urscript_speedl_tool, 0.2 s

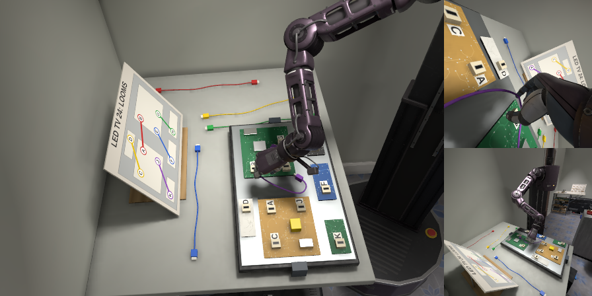R 69 940 652, -10 95 29, -95 0 -31, 19, tips 12 18 104, 13 61 105, 5 37 62, -8 34 56, -18 33 50. Base. Camera 1040, -5 78 63, 100 6 0

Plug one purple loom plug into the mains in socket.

speedl(in_tool([-0.004, -0.001, -0.141, 0.00, 0.00, 0.00]), a=5)
rq_move(195)
set_thumb([0.000, 0.000, 0.000])
set_index([0.000, 0.000, 0.000])
set_middle([0.000, 0.000, 0.000])
set_ring([0.000, 0.000, 0.000])
set_little([0.000, 0.000, 0.000])
set_base([0.000, 0.000, 0.00])
